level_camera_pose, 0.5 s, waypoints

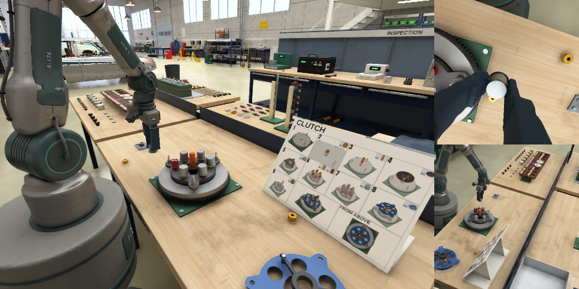R -264 374 808, -1 100 1, -60 -1 80, 30. Base. Camera 494, 0 42 91, 100 1 0
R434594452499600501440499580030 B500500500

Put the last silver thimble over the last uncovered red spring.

R455588433500600500440500580000
